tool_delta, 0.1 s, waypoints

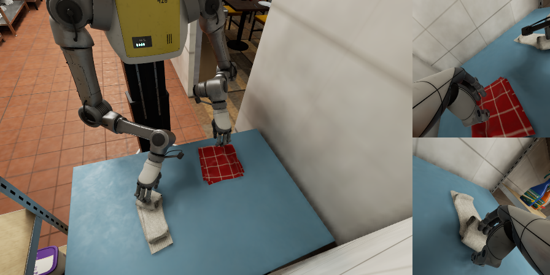R -148 773 361, -5 99 -13, -36 -14 -92, 50, tips 13 18 134, 25 84 135, 7 84 135, -11 85 132. L 115 670 581, 0 100 0, -35 0 94, 28, tips 15 -28 134, 25 -73 136, 7 -73 135, -11 -73 132. Base. Camera 1642, 7 75 66, 100 -10 0

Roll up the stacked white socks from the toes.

R500502508501500498500t500500500i500499501m500500500r500499500 L500500500500500501501t500500500i500499500m500500500 B500499500
